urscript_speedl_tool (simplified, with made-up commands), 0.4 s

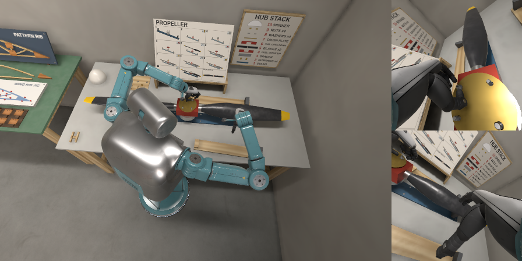R 268 906 549, 0 100 0, 31 0 95, 96, tips 15 -22 118, 21 115 118, 4 117 120. L 20 1025 793, 0 100 0, -90 0 -45, 13, tips 18 -27 106, 17 -67 108, 6 -43 74. Base. Camera 1199, 4 88 47, 100 -4 0

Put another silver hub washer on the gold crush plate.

right: speedl(in_tool([0.000, 0.000, 0.000, 0.00, 0.00, 0.00]), a=5)
right: rq_move(0)
right: set_thumb([0.000, 0.000, 0.000])
right: set_index([0.000, 0.000, 0.000])
right: set_middle([0.000, 0.000, 0.000])
left: speedl(in_tool([-0.043, 0.025, -0.076, 0.00, 0.00, -0.09]), a=5)
left: rq_move(219)
left: set_thumb([0.000, 0.000, 0.000])
left: set_index([0.000, 0.000, 0.000])
left: set_middle([0.000, 0.000, 0.000])
set_base([0.000, 0.000, 0.000])
